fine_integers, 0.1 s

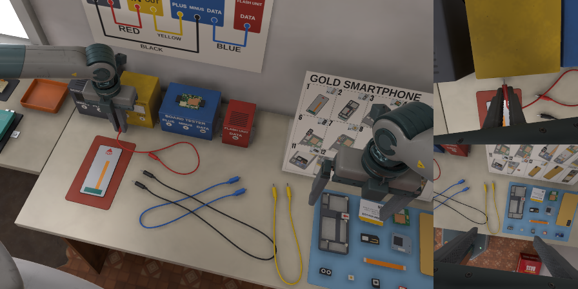R 418 -434 286, 0 0 -100, 0 -100 0, 128. L 626 161 60, -1 -1 -100, 6 -100 0, 10. Base. Camera 62 -233 985, 52 10 -85, 23 -97 2
41807,-43363,28632,-31391,-12,33,12800,62615,16094,6000,31352,976,-93,1048,0,0,0

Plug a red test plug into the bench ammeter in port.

41824,-43382,28613,-31383,-12,52,12800,63711,16609,5202,31465,155,25,0,-7,7,2
